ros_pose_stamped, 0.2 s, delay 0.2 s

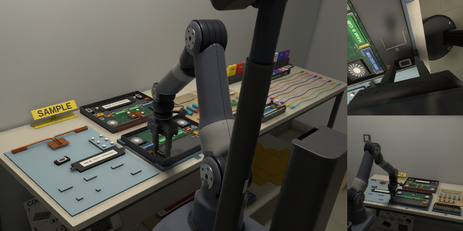R 434 -145 59, -9 0 -100, -100 0 9, 51. Base. Camera -409 768 809, 59 -67 -44, -71 -70 10
pose: {position: {x: 0.4335, y: -0.1448, z: 0.0585}, orientation: {x: 0.707, y: -0.706, z: -0.032, w: 0.030}}
gripper: {position: 0.0512}
base: {forward: 0.0000, left: 0.0000, turn_left: 0.000}

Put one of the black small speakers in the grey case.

pose: {position: {x: 0.4333, y: -0.1459, z: 0.0492}, orientation: {x: 0.707, y: -0.706, z: -0.032, w: 0.030}}
gripper: {position: 0.0427}
